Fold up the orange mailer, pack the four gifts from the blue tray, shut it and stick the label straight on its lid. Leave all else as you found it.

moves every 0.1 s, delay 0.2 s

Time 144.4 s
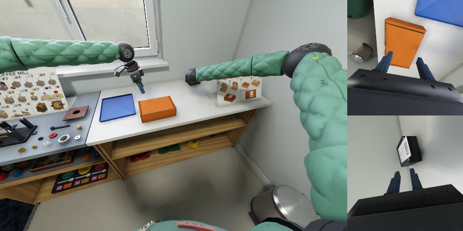C543 R541610487512542590514589457026e616535354 L451593405520598507468500595064e345524318

R521505508e498519503
Re493508504
R499498498
L500498499
hold
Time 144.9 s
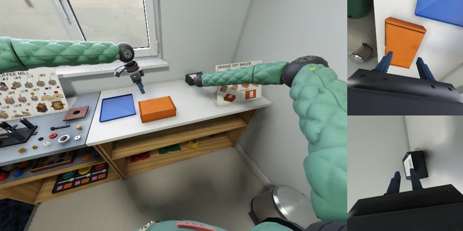C543 R553613494514530594513594468026e621544353 L451594405520598506468500595064e345524318

R501500501
R504507507
R506515514501501500500
R505518521
R500516526 L500499499
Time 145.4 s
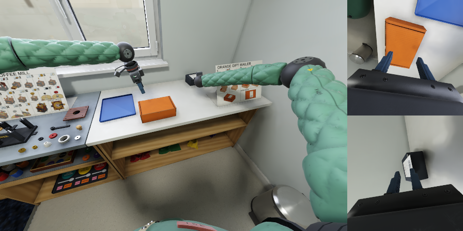C543 R554616497514530594513594468026e620545353 L451593406520598507468500595064e345524319

R496510524e467519515
R495504516e471514513
R497498507
hold
hold
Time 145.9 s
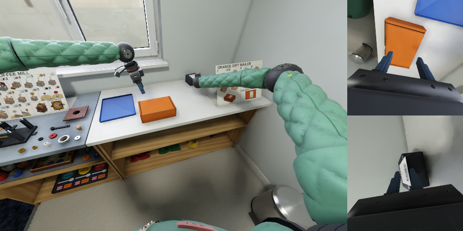C543 R554622507515529594513594469026e610552358 L451594405520598506468500595064e345524318

R500499499500500500474
R500499499
hold
hold
hold
